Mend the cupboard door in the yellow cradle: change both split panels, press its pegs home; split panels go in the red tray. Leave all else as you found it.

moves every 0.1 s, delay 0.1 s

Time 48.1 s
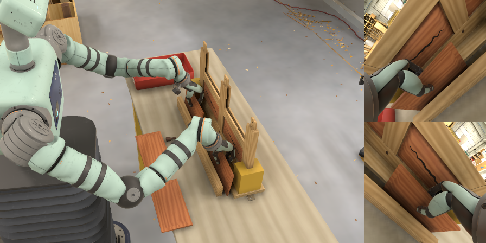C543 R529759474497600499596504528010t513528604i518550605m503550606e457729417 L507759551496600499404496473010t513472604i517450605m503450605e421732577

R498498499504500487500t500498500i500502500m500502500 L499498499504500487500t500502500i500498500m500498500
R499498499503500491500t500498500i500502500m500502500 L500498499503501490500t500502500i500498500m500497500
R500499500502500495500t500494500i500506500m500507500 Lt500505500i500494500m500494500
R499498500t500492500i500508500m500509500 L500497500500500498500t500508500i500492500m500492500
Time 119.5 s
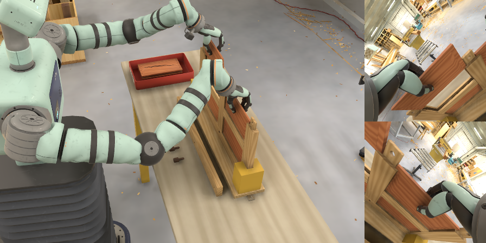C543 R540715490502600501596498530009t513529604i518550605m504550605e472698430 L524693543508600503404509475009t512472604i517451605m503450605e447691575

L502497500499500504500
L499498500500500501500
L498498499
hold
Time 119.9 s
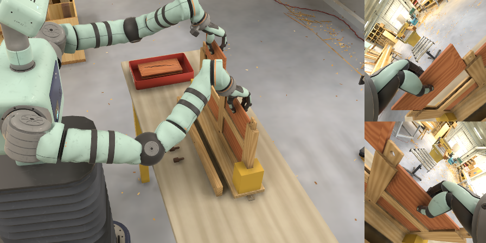C543 R540715490502600501596498530009t513529604i518550605m504550605e472698430 L525693543502600501403502475009t512472604i517451605m503450605e449688573

Rt501512496i499493498m500495498 L499499499t501482493i500511496
Rt500504499i500498499m500498499 L499507499500500500500t501481493
R499498499t500499500i500501500m500501500 L498517499500500501500i500512495
Rt500499500i500501500m500501500 L498528499
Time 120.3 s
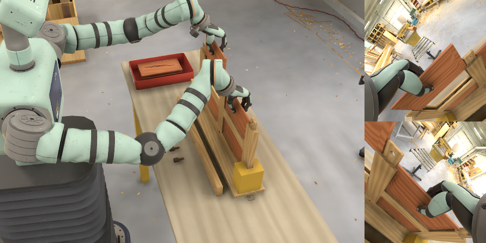C543 R540715490502600501596498530010t513529604i518551605m504551605e472698430 L525695543502600501403502474009t512472604i518451605m503450605e448689573

R498496499t500498500i500502500m500502500 L499535499
R498486499t500498500i500502500m500502500 L499532499
R498474499i500502500m500502500 L498524499
R494465497t500492500i500508500m500508500 L498516499
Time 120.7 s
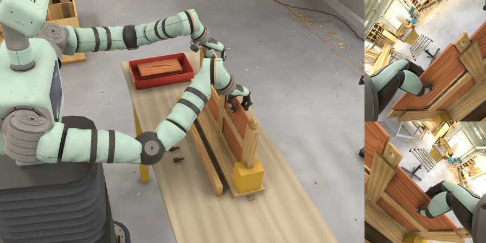C543 R541712490502600501596498530014t513526604i518553605m504553605e472697430 L525709543501600501403501474009t512472604i518451605m503450605e446698574

R489463494t500491500i500508500m500509500 L498511499
R477476487e502499487
R465496481i499504500e499517476
R466518480499500501500
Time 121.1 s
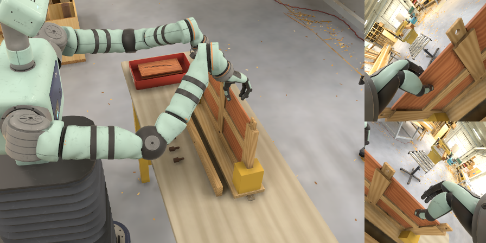C543 R533700486502600501596497529031t513518604i519561605m504562605e473696424 L525715544501600501403501474009t513472604i518451605m503450605e444701575

R474534483
R480543488 L499499499
R484547490500501502500
R488548491
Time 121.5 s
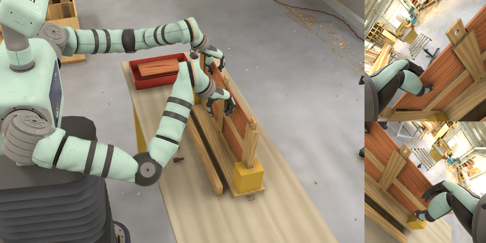C543 R524712480502600500596498530033t513517604i518563605m504562605e470707417 L525715543501600501403501474009t513472604i518451605m503450605e444701575

R490548491
R492548492
R494548493
R496548493
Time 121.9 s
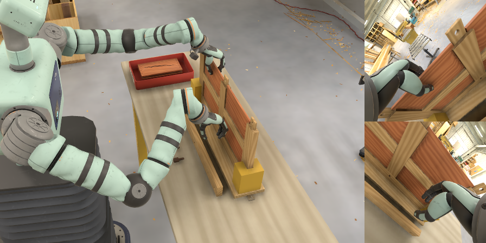C543 R519737476501600501596499529033t513517604i518563605m504562605e461723409 L525715543501600501403501474009t513472604i518451605m503450605e444701575

R498547493
R499537495500501500500
R500526496
R499513498
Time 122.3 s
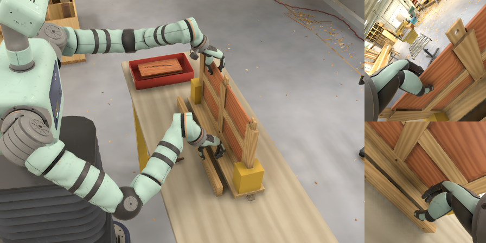C543 R519754474500600500596500528033t513517604i518563605m504562605e456729407 L525715543501600501403501474009t513472604i518451605m503450605e445701575

hold
R499499499
hold
Lt501487495i499509496m501504498
R500498500 L499498500t500495499i500503499m500502500
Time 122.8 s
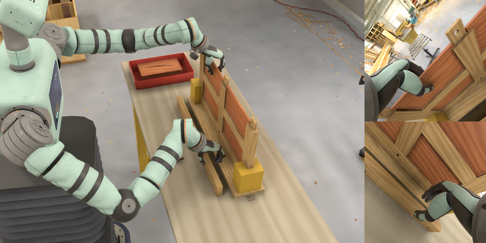C543 R519758473500600500596500528033t513517604i518563605m504562605e455730406 L525715543501600501403501474009t513472604i518451605m503450605e445701575

R501499501500500501500 L499497500t500501500i500499500m500499500
Lt500501500i500499500
L498496499t500502500i500498500m500498500
L498486499t500502500i500498500m500497500
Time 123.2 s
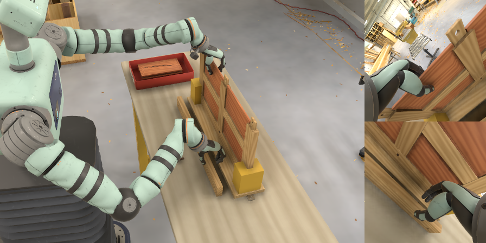C543 R520758474499600500596501528033t513517604i518563605m504562605e455729407 L525714543501600501403501474013t513474604i518449605m503449605e445701575

L498475499i500498500
L495466499t500507500i500493500m500492500
L488463499t500509500i500491500m500491500
L474476498
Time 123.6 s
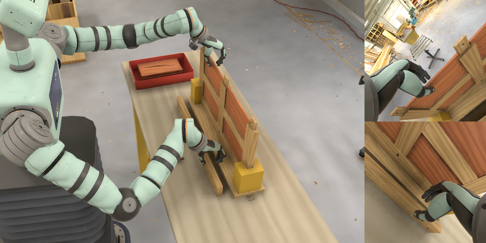C543 R520758474499600500596500528033t513517604i518563605m504562605e455729407 L524703543501600501403502474022t513478604i518444605m503443605e446696574

L461495497499499500500i499495500
L461517499
L469534500
L477543500
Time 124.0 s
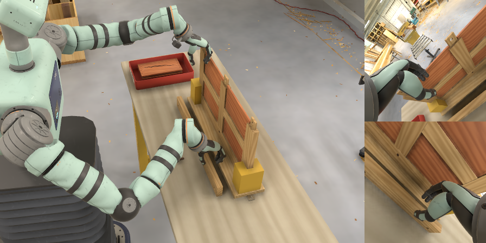C543 R520758474499600500596500528033t513517604i518563605m504562605e455729407 L509705542502600501404503474033t513484604i518438605m503438605e441696582

L482547500e481533506
L485548501e480534503
R499498499 L487548502500499501500e479531502
L489547502
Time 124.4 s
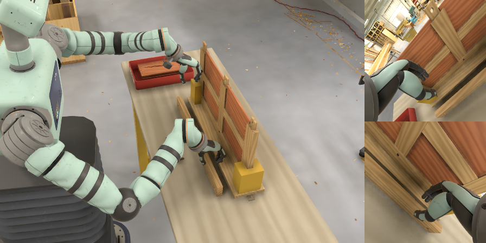C543 R520758474499600500596501528033t513517604i518563605m504562605e455730407 L502726543501600501404502473034t512484604i517437605m503438605e432710586

L491547502
L493548503
L495546504
L497538504
